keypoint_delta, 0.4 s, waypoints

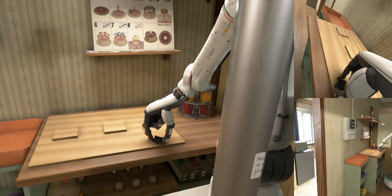R 47 408 713, 0 100 -1, -89 0 46, 24, tips 21 35 177, 22 98 178, 9 61 106, -14 57 94, -30 56 85. Base. Camera 443, 0 32 95, 100 -1 0

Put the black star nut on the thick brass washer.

R500500500493501504506501497t500506500i500496500m500500500r499500500l500500500
